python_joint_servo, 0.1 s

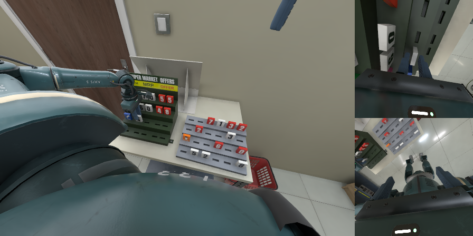R joints 154 13 -101 86 -29 100 -108, 288 -3 539, 0 0 -100, 0 -100 0, 110. L joints 61 96 -81 110 -94 70 -51, 318 480 102, 0 -1 -100, -92 -40 1, 24. Torso joints 488. Base. Head 37 47. Camera 93 48 556, 55 41 -73, 60 -80 0
right.servo_j([2.683, 0.223, -1.765, 1.493, -0.502, 1.748, -1.883])
right.gripper.move(0.110)
left.servo_j([1.058, 1.673, -1.406, 1.927, -1.633, 1.228, -0.897])
left.gripper.move(0.024)
torso.move(0.488)
base.move(0.000, 0.000, 0.000)
head.move(0.642, 0.822)

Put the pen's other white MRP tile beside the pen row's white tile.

left.servo_j([1.078, 1.683, -1.369, 1.984, -1.633, 1.278, -0.850])
left.gripper.move(0.027)
head.move(0.639, 0.820)
